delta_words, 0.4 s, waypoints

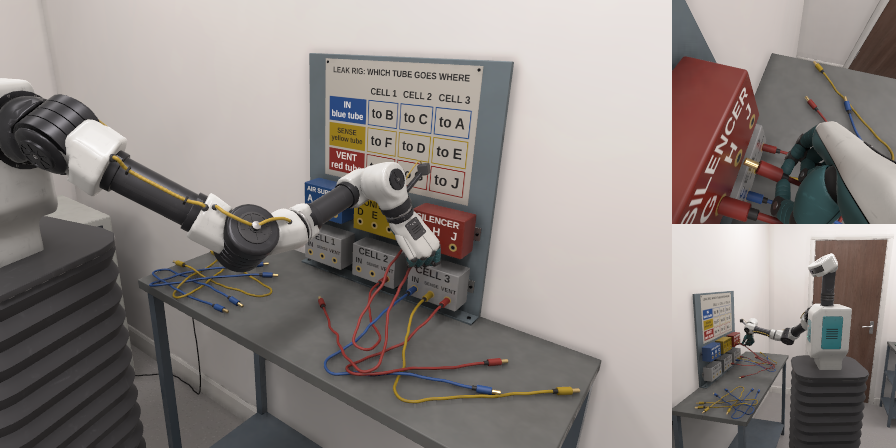R 195 471 1019, 7 83 55, 67 37 -65, 0, tips 17 35 107, 19 55 108, 6 45 64, -10 43 56, -22 42 51. Base. Camera 636, 0 36 93, 100 -1 0

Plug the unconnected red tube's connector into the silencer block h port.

R right 6 up 2 away 7 tipaway 0 open 1t501505498i501494497m500500500r500500500l501499501 B500500500
